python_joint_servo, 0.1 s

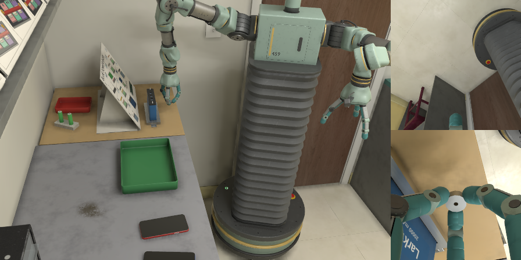R joints 132 45 126 132 115 26 -73, 145 -509 55, 0 0 -100, 52 85 0, 17, tips 0 -16 146, 14 8 146, -14 8 147. L joints 98 36 -86 91 -126 122 -76, 534 198 258, 0 0 -100, 0 -100 0, 142, tips 0 82 147, 71 -41 147, -71 -41 147. Torso joints 482. Base. Camera 1709 -179 929, -83 -11 -54, -15 99 3
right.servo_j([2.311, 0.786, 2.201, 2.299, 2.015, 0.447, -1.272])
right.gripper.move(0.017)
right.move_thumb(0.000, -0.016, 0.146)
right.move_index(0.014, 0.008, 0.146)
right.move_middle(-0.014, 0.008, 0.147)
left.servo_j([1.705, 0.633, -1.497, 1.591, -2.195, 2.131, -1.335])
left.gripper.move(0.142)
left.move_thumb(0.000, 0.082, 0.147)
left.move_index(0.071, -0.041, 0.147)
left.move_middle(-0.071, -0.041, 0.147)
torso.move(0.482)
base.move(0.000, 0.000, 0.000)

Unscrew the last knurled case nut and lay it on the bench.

right.servo_j([2.254, 0.840, 2.268, 2.268, 2.131, 0.447, -1.185])
right.gripper.move(0.002)
right.move_thumb(0.000, -0.010, 0.143)
right.move_index(0.008, 0.004, 0.143)
right.move_middle(-0.008, 0.003, 0.144)
left.servo_j([1.705, 0.633, -1.497, 1.592, -2.195, 2.130, -1.334])
